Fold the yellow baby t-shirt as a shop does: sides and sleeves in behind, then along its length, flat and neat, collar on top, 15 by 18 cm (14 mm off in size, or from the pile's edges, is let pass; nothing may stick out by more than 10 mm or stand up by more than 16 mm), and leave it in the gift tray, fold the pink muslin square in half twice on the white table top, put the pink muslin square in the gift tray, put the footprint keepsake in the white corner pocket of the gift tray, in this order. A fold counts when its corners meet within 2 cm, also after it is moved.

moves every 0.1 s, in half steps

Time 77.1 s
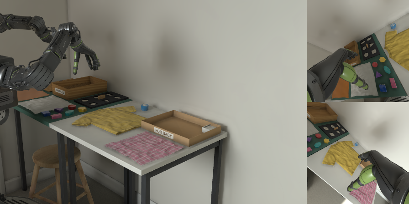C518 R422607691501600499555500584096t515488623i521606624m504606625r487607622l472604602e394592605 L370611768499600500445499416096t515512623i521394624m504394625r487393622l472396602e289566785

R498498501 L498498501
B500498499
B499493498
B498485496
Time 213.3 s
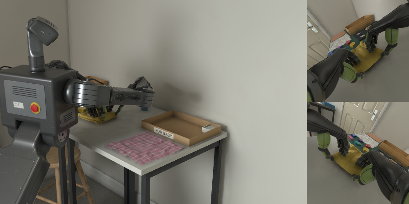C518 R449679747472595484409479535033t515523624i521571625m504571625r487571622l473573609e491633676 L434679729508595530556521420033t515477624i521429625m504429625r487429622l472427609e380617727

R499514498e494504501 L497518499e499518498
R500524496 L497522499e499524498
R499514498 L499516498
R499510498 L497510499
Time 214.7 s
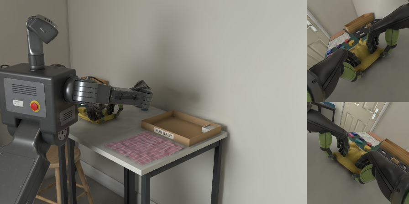C518 R448683748472595485409479535022t515528624i521565625m504565625r487565622l472567609e489635677 L433683730508595531556521420022t515472624i521434625m504434625r488435622l472433609e379622727

R492498503t500503500i500495500m500495500r500494500l500495500 L492502503i500504500m500505500r500505500l500505500
R492498503t500504500i500495500m500495500r500494499l500495500 L492502503t499496500i500504500m500505500r500506500l500505500
R492498503t500504500i500495500m500495500r500494499l500495500 L491500501t499496500i500504500m500505500r500505500l500505500
R493498504t500504500i500495500m500495500r500494500l500495500 L491500501t500496500i500504500m500505500r500505500l500505500
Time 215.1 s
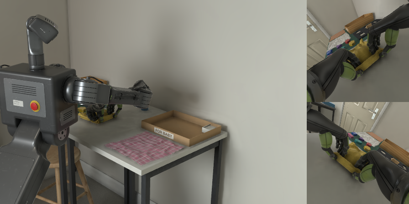C518 R447683749472595485409479535013t515531624i521559626m504559626r487558622l472560609e488635677 L432683731508595531556521420013t515468625i521439625m504440625r488441622l472440609e378621728

R493498504t500505500i500494500m500494500r500495500l500495500 L492502503t500495500i500504500m500505500r500506500l501505500
R492498503t500505500i500494500m500494500r500495500l500495500 L492502503t500494500i500505500m500505500l501505500
R492498503t499506500i500493500m500494500r500494500l500495500 L492500503t499493499i500505500m500505500r500506500l500505500
Rt499506499i500493498m500493499r500494500l500495500 L491502501t499492499i500506500m500506500r500506499l500505500
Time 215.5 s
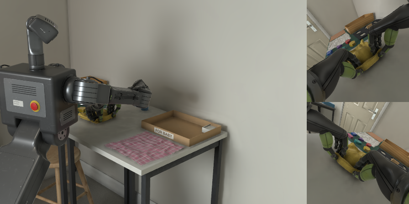C518 R446682749472595485409479535005t516534625i521554626m504554626r487552622l472554609e488635678 L431683732508595531556521420006t516465625i521444626m504444626r488447622l472446609e377621729

Rt499508499i500493498m500493499r500495500l501495500 Lt499495499i500506499m500506499r500506499l500505500
Rt499509497m501496498 Lt499496499i500507499m500507499
Rt500518494i499490497m501495497 Li500507499m500501499r500503500
Rt501526490i498486494m501492495l500499500 Lt499493498m500502498
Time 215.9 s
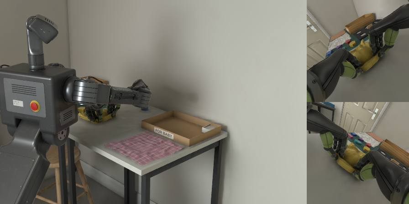C518 R446682750472595485409479535002t516535625i522552626m504552626r487548622l473549609e488634678 L431683732508595531556521420005t516467626i522448626m504447627r487452622l472451609e377621729

Rt501526490i498485494 L498504497t500484496i499506498m500505498
Lt501476492i498508496m500507497
Lt502470489i498511495m500509497
Rt501526490 Lm500509496
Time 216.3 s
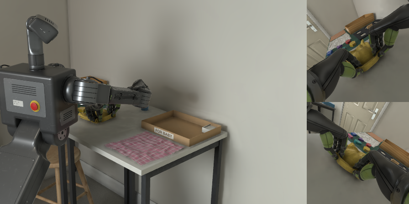C518 R446682750472595485409479535000t516536625i524551626m504552626r487548622l472549609e488634678 L431683732508595531556521420003t516465626i521448626m504447626r487452622l472451609e377621729

Rm501491496
Li499514494
Lt502473489
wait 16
R497496499 L496498498
R497490499 L494494499497500499500
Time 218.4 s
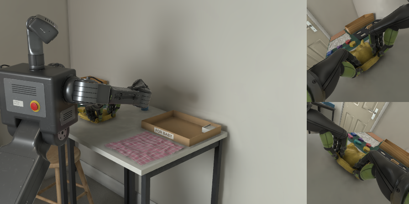C518 R446682750473595485409479535000t516536625i524551626m504552627r487548622l472549609e488634678 L431682732508595531556521420002t516464626i521447626m503447626r487452622l472451609e377621729

R497486499499500498500 L494488499
R496482500 L494482499
R496478500499500498500 L496478500499500498500e498480504
R496476500 L496478500
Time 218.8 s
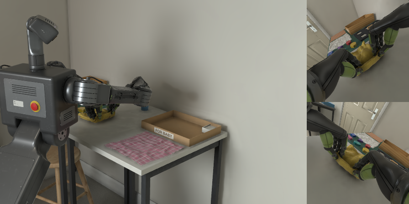C518 R445678750473595484408480535000t516537625i524551626m504552627r487548622l472549609e488633679 L430679732509595530556520420002t516464626i521447626m503447626r487453622l472451609e376618730

R496474500499500498500 L496476500499500498500
R494472501500500496500 L496472500498500497500
R494472501e500478504 L494472501e493476507
R494472501499500498500 L492472503497500499500e493474507
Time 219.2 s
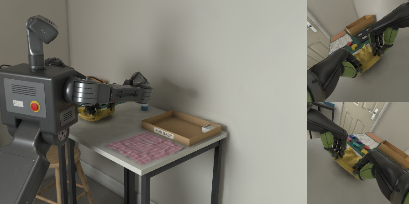C518 R445673751475596484408482535000t516537625i524551626m504552627r487548622l472549609e489630679 L429673733510595528556518419002t516464626i521447626m503447626r487453622l472451609e374614731

R495470503499500498500e494490506 L493470504497500499500e491476505
R492470503498500497500e495484510 L492470503496500498500e490480506
R490468504 L492468503e485476507
R489466505500500496500 L490468504497500499500
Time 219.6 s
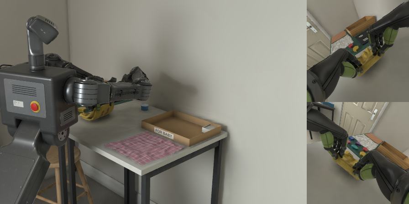C518 R444667752477596483408484536000t516537625i524551626m504552627r487548622l472549609e488626681 L428667734512596526556515419002t516464626i521447626m503447626r487453622l472451609e372609733

R490468504 L489468505497500499500
R491464505500500496500 L490466506498500497500e485478507
R489468505498500497500 L490468506498500497500e486464504
R489468505498500497500 L491466505496500498500e490454499
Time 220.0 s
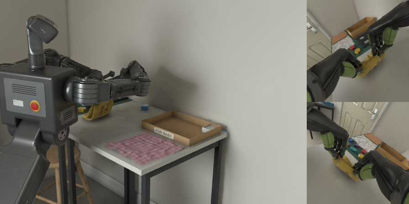C518 R442660753479596482408487536000t516537625i524551626m504552627r487548622l472549609e487621682 L427661735513596524557513419002t516464626i521447626m503447626r487453622l472451609e369603734

R492470503498498497500 L492468503496500498500e491454496
R494464501500498496500 L492466503e491452494
R494466501 L492466503497500499500e490450492
R494468501499500498500 L494466501496500498500e491450489
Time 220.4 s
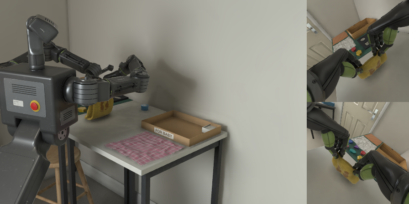C518 R441653754482597481407490535000t516537625i524551626m504552627r487548622l472549609e485617684 L426653736514597522557510418002t516464626i521447626m503447626r487453622l472451609e366592733

R494468501498500497500 L496468500e490450487
R496468500 L496470500499500498500e492456486
R496470500501500497500 L496468500497500499500e490468492
R496470500501500497500 L496470500497500499500e489482497
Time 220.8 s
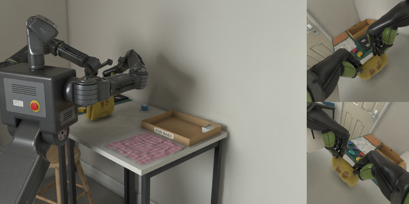C518 R441646754484597481407492535000t516537625i524551626m504552627r487548622l472549609e484614685 L425647736515597520557508418002t516464626i521447626m503447626r487453622l472451609e364583730

R496472500 L496472500e490480495
R496474500499500498500 L496472500499500498500e490476492
R496474498499500498500 L496474498e492474491
R496476498499500498500 L496476498499500498500e492476491
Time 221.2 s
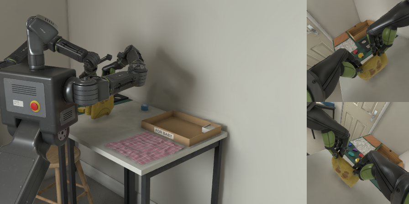C518 R440641754485597480407493536000t516537625i524551626m504552627r487548622l472549609e483610686 L425642736516597519557507418002t516464626i521447626m503447626r487453622l472451609e362578729

R497478499499500498500 L497478499499500498500e492484495
R497480499499500498500 L497480499e492490498
R497482499 L497482499497500499500
R497486499499500498500 L497486499
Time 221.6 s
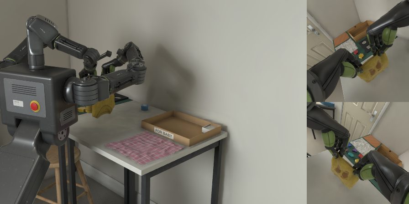C518 R440638754486597479407494536000t516537625i524551626m504552627r487548622l472549609e482608687 L425638736517597518557505418002t516464626i521447626m503447626r487453622l472451609e361575728

R497490499
hold
hold
hold
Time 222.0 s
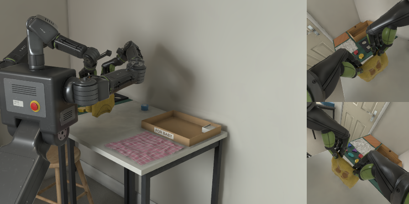C518 R440637754486597479407495536000t516537625i524551626m504552627r487548622l472549609e481607687 L425638736517597518557505418002t516464626i521447626m503447626r487453622l472451609e360575728

hold
hold
hold
hold
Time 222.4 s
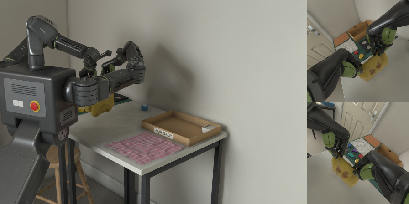C518 R440637754486597479407495536000t516537625i524551626m504552627r487548622l472549609e481607687 L425638736517597518557505418002t516464626i521447626m503447626r487453622l472451609e361575728

hold
hold
hold
hold
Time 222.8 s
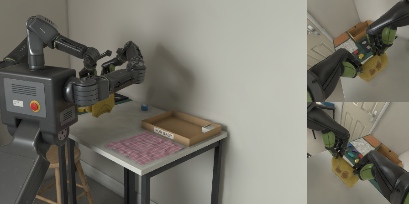C518 R440637754486597479407495536000t516537625i524551626m504552627r487548622l472549609e481607687 L425638736517597518557505418002t516464626i521447626m503447626r487453622l472451609e361575728

hold
hold
hold
hold
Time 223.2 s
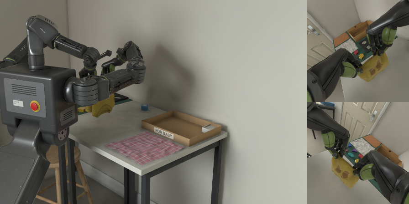C518 R440637754486597479407495536000t516537625i524551626m504552627r487548622l472549609e481607687 L425638736517597518557505418002t516464626i521447626m503447626r487453622l472451609e361575728

hold
R499494498502502499500 L497494499500502500500
R499492498502506499500 L496492500500506500500
R502490499500508500500 L495490503502508499500
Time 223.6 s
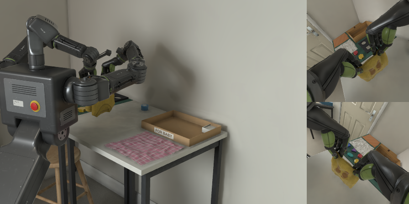C518 R440636755486597480408495538000t516537625i524551626m504552627r487548622l472549609e482607686 L424637737517597517555505417002t516464626i521447626m503447626r487453622l472451609e360575728

R502490499500508500500 L495490503502510499500
R503490498500510500500 L496490505499510498500
R503490498500512500500 L494490506500512500500
R503488498500514500500 L494488506500512500500
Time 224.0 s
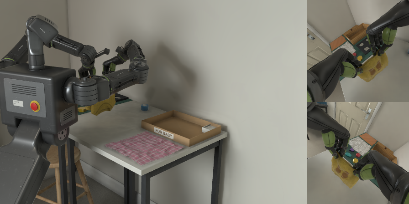C518 R441635755484597481411494546000t516537625i524551626m504552627r487548622l472549609e485607685 L424635738519597516547506412002t516464626i521447626m503447626r487453622l472451609e356574729

R504488500500514500500 L494488506500514500500
R503488498499516498500 L494488509500516500500
R503486498499516498500 L494488509500516500500
R506486499500518500500 L494486509500518500500
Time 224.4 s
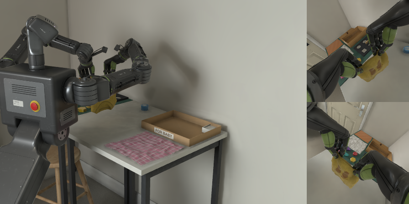C518 R442632755482597483417495556000t516537625i524551626m504552627r487548622l472549609e488606682 L423633740520597514537505407002t516464626i521447626m503447626r487453622l472451609e351573730

R506488499500518500500e516490483 L495488510500520500500
R508488497500520500500e517488482 L494488513500520500500
R505488497500520500500 L494490513500520500500
R505490497500522500500 L494490513502520499500
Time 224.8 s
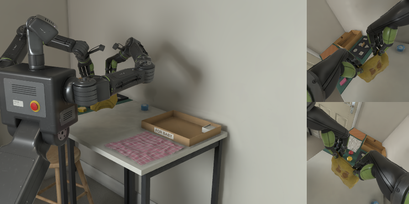C518 R444630754480597486427495568000t516537625i524551626m504552627r487548622l472549609e492604677 L423631743522597510522505403002t516464626i521447626m503447626r487453622l472451609e345573731

R507490496500522500500 L494492513500522500500
R507490496499522498500 L495490515500524500500
R505492497499522498500 L496492517500524500500e465504505
R505492497500524500500 L496492517500522500500
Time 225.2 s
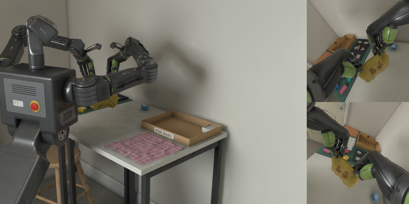C518 R445629754478597489440495580000t515537625i524551626m504552627r487548622l472549609e496602673 L422630747524597506505505400002t517464626i521447626m503447626r487453622l472451609e338575733

R507492496500524500500 L497492518500524500500
R504494495500524500500 L497494518500524500500
R504494495500526500500 L495496519502524499500
R504494495500526500500e510482482 L498494520502526499500
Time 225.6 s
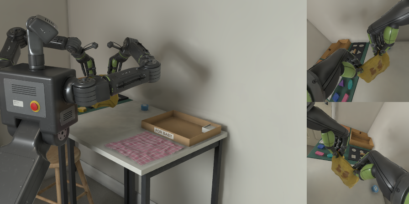C518 R447628754476597494456494590000t515537625i524551626m504552627r487548622l472549609e499600669 L422629751525597502486506401001t517464626i521447626m503448626r487453622l472451609e331577734

R504494495499524498500 L498494520500526500500
R504496495499524498500 L498494520500524500500
R502496496500524500500 L501496521500524500500
R502494496500524500500 L503496520500524500500
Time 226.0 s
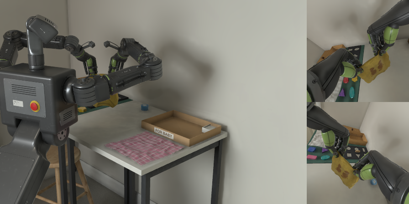C518 R447628753475597498471495596000t515537625i524551626m504552627r487548622l472549609e501597665 L423628754524597498470506405001t517464626i521447626m503448626r487453622l472451609e326581736

R502494496500524500500 L501496521499524498500
R502496496499524498500 L500496519499522498500
R500498496499522498500 L502496518500522500500
R500498496500520500500 L503496517500520500500e495508503
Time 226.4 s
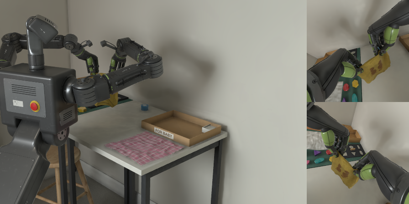C518 R448627753475597503491495599000t515537625i524551626m504552627r487548622l472549609e501594663 L424628759524597493452505413001t517464626i521447626m503448626r487453622l472451609e323585737

R501496497500520500500 L502498515500518500500
R501498497499518498500 L502498515500518500500
R500498496499516498500 L501498513500516500500
R498498497500514500500 L501498513500514500500
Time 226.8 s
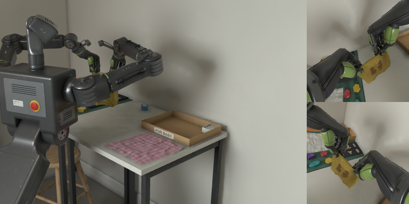C518 R448627753476597507504494600000t515538625i524551626m504553627r487548622l472549609e501591662 L425627762523597490441505420001t518464626i521447626m503448626r487453622l472451609e322587738

R500498496500510500500 L499498510500512500500
R500498496499506498500 L499498506
hold
hold
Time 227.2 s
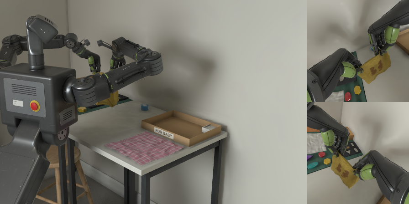C518 R448627753477597508509494599000t515538625i524551626m504553627r487548622l472549609e501590662 L425628763522597489437505422001t518464626i521447626m503448626r487453622l472451609e322588738

hold
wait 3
B500499499
B500494491
B499485477
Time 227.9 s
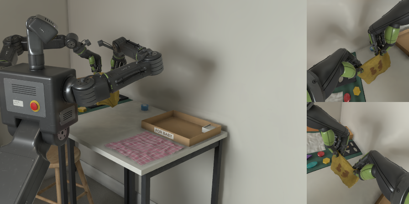C518 R451627751477597508510495599000t515538625i524551626m504553627r487548622l472549609e502590660 L428628762523597488436506423001t518464626i521447626m503448626r487453622l472451609e324588738

B497474461
B496464447
B495457437
B495454433
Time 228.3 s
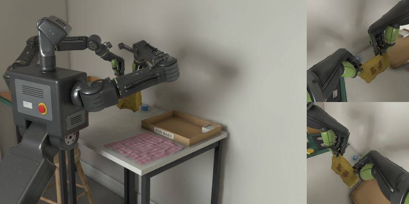C518 R485627729478597512527495596000t515538625i524551626m504553627r487548622l472549609e517591634 L464628743520597485424505435001t518464626i521447626m503448626r487453622l472451609e354588738

B495455433
B495458437
B496464445
B497472458
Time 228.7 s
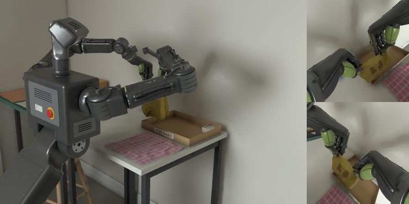C518 R516627699480597516544494590000t515538625i524551626m504553627r487548622l472549609e531590599 L498627717517597482414505450001t518464625i521447626m503448626r487453622l472451609e390588732

B498482473
B499493489
hold
hold
